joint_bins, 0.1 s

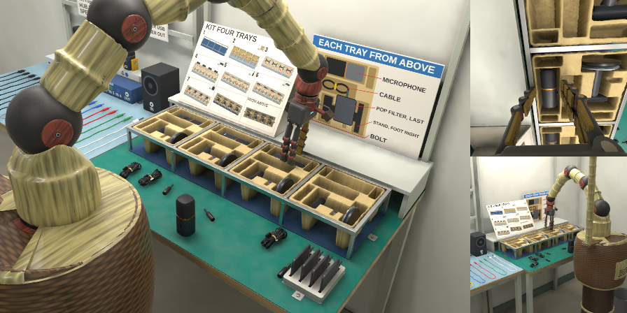R joints 14 46 17 71 7 46 -109, 723 -141 110, 1 9 -100, -100 -1 -1, 57. Torso joints 285. Base. Camera -349 -710 825, 69 50 -52, 61 -79 4

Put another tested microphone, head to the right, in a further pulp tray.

125 120 129 134 118 126 138 120 128 128 128 128
